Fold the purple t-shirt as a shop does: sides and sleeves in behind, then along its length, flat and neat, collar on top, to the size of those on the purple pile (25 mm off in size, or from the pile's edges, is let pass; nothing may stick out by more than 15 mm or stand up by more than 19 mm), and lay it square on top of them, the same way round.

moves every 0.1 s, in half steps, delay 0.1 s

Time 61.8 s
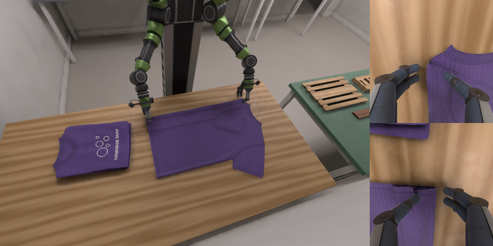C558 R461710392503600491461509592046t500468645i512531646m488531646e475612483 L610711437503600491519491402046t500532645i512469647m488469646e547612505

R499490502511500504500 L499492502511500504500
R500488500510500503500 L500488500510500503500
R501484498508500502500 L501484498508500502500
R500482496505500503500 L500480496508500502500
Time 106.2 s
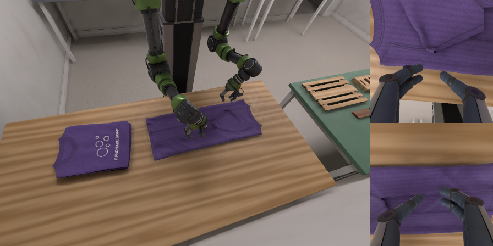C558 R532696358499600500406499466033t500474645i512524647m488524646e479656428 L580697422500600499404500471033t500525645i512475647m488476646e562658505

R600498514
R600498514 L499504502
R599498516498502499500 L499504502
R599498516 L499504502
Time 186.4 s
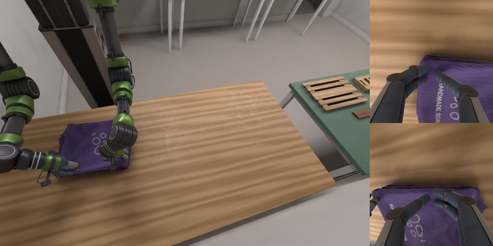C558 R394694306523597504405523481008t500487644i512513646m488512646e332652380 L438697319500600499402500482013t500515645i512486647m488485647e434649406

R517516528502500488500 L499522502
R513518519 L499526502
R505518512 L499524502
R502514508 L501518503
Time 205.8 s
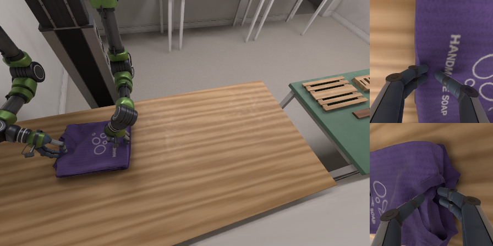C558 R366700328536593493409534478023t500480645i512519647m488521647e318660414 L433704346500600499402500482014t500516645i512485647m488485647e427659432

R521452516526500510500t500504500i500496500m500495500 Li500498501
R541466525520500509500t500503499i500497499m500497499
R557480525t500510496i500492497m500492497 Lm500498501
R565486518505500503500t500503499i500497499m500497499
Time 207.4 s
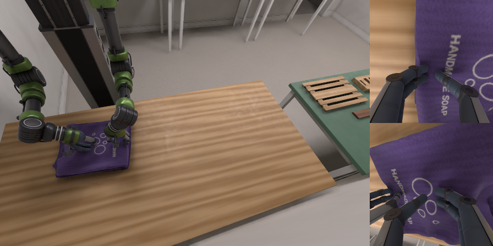C558 R401699336530595506406530482014t500484645i512515647m488515647e325659403 L433704346500600499402500482014t500516646i512485647m488485647e427659432

R477506496
R471506495
R464504494
R463502496
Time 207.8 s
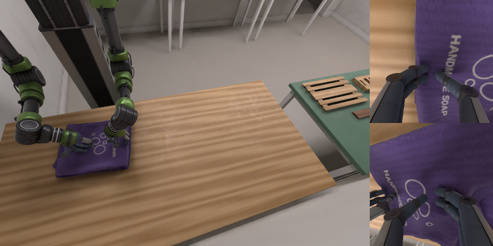C558 R396700334530595506407531482014t500484645i512515647m488514646e323660405 L433704346500600499402500482014t500516646i512485647m488485647e427659432

R462500495
R463500496m500501500 Lt500501500
R462500495
R463500496
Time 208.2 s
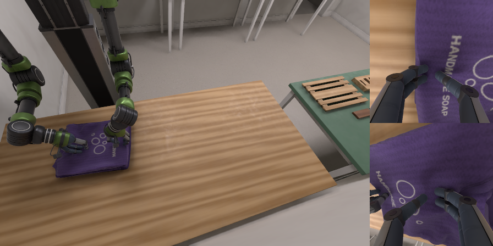C558 R390701333530595506407531482014t500484645i512514647m488514646e322660406 L433704346500600499402500482014t500516645i512485647m488485647e427659432

R463500493
R464498494i500501500m500502501
R463498493
R463498496i500502500
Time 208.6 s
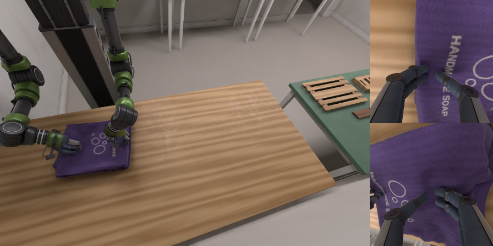C558 R382700332530595506407531482014t500484645i512514646m488515647e320660407 L433704346500600499402500482014t500516645i512485647m488485647e427659432

R463500496i500501500m500501500 Li500497501
R463500496
R471498495m500499500 Lm500497501
R477498496
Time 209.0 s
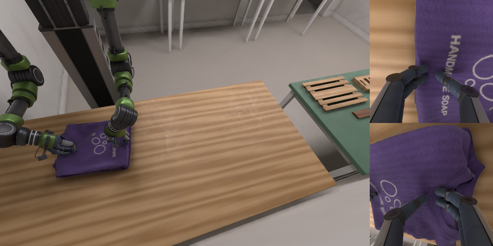C558 R376700331530595506407531482015t500484645i512515646m488516647e320660407 L433704346500600499402500482014t500516645i512485647m488485647e427659432

hold
hold
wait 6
R499496502
R498486503 L501494503i500497500
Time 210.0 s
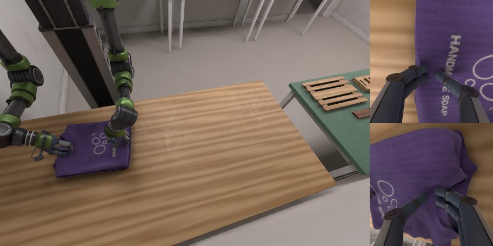C558 R374700330530595506406531482014t500484645i512515646m488515647e319660407 L433704346500600499402500482014t500516645i512485647m488485647e427659432

R499474506 L501486503
R506464515 L500472504
R518460521 L498462508t500499500i500499500
R535468531 L498466512t500499500i500502500m500501500
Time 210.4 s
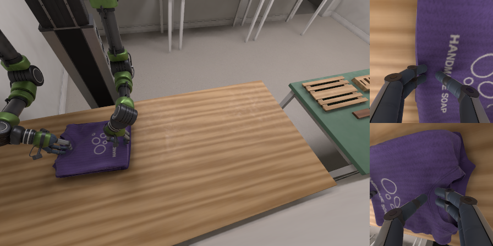C558 R375696332530595506406531482014t500484645i512515646m488515647e319660408 L433701346500600500402500482017t500517645i512483647m488483647e427659432

R549478539 L496476519m500502499
R557488541 L495486525
R561492543 L495488529
R560496545 L493494533m500501500
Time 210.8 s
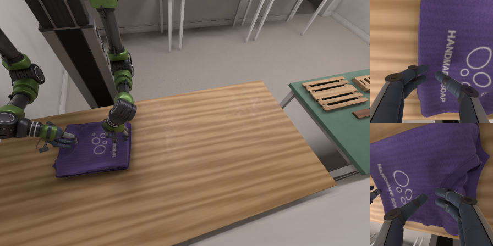C558 R382692337530595506406530482014t500484645i512515646m488515647e319660410 L433697348500600499402500482015t500516645i512484647m488484647e427659434

R560498545 L494496536
R558500544 L494500536
R558500544 L494502536
R558502544 L494506531
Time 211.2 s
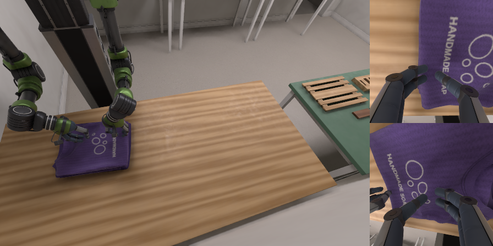C558 R393692345530595506406530482014t500484645i512515646m488515647e319660413 L431697355500600499402500482014t500516645i512485647m488485647e425660439

R558506544 L493510528
R553514544 L495518520
R545520539 L497528514
R527526526 L498530508
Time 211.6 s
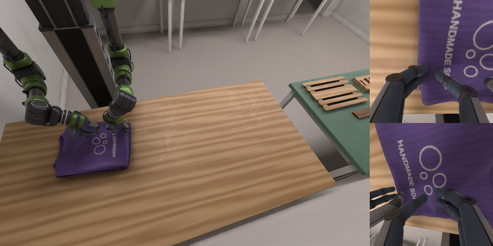C558 R405694354530595506406530482014t500484645i512515646m488515647e319660414 L430699360500600499402500482014t500516645i512485647m488485647e424660445

R507528513 L497524505
R490524501 L498514503
R481514496
R472508496
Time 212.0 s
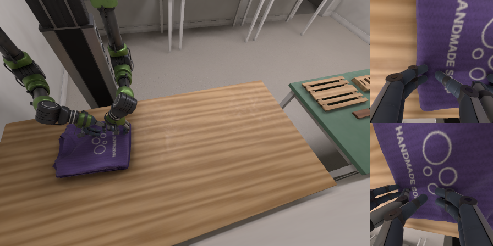C558 R407698356530595506406530482014t500484645i512515646m488515647e318660415 L430703360500600499402500482014t500516645i512485647m488485647e424660446

R463508496
R457506494 Lt500501500
R456504493
R458500493
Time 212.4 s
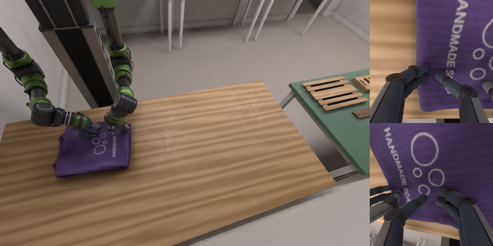C558 R400700355530595506407531482014t500484645i512515646m488515647e316660418 L430703360500600499402500482014t500516645i512485646m488485647e424660446

R458500493 Lm500499500
R457500494
R457500494
R458500493
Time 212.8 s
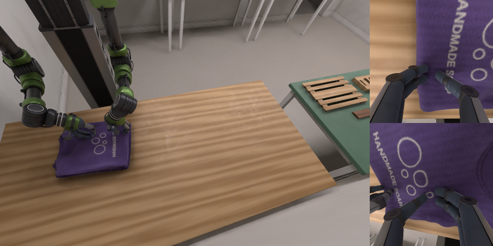C558 R393700353530595506407531482014t500484645i512515646m488515647e315660420 L430703360500600499402500482014t500516645i512485646m488485646e424660446

R457500492
R456500493
R457500494
R458498493
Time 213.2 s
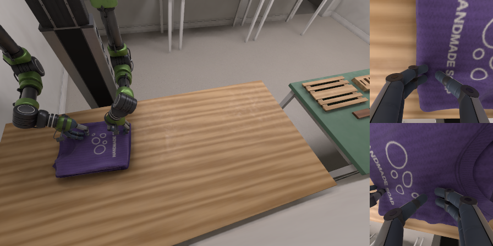C558 R385700352530595506407531482014t500484645i512515646m488515647e314660422 L430703360500600499402500482014t500516645i512485646m488485646e424660446

R458498493
R457498494 Lm500499501
R457498494
R457498494
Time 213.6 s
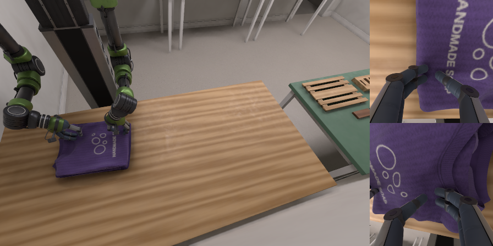C558 R378700350530595506407531482014t500484645i512515646m488515647e314660424 L430703360500600499402500482014t500516645i512485646m488485646e424660446

R456500493 Lt500500501
R458500493
R458502493
R466502495m500501500
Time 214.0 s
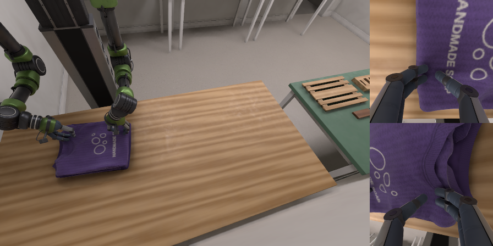C558 R369700349530595506407531482014t500484645i512515646m488514647e315660425 L430703360500600499402500482014t500516646i512485646m488485647e424660446

R472502496 Lt500501500
hold
R493500501
hold
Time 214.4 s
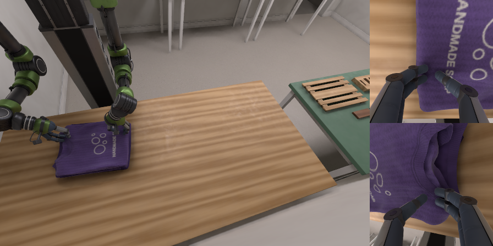C558 R365700348530595506407531482014t500484645i512515646m488514647e315660426 L430703360500600499402500482014t500516646i512485646m488485647e424660446

Li500500501
hold
Rm500502500 Lt500501499
Lm500499500
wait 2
Li500499500
Lt500500501
hold
Li500499500
hold
Rm500500501 Li500499499
hold
Lm500499501
hold
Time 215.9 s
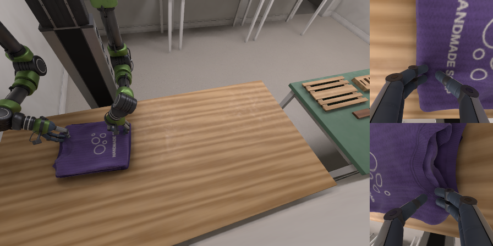C558 R365700348530595506406531482014t500484645i512515646m488515647e315660426 L430703360500600499402500482014t500516646i512485646m488485647e424660446

R499494502 L499498502i500500501
R496480503 L499492502
R502468508m500500499 L498482503t500499500
R516460516 L498472508
R536464525 L498468512t500499500
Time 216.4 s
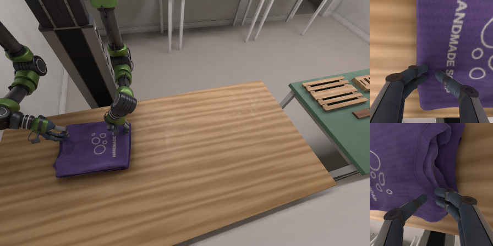C558 R364697348530595506406531482015t500484645i512515646m488515647e315660426 L430702360500600500402500482015t500516646i512485647m488484647e424660446

R554472530 L496474519t500501500m500501500
R566484534 L495484525t500501500m500501499
R569490536 L495490529
R570494539 L495492529
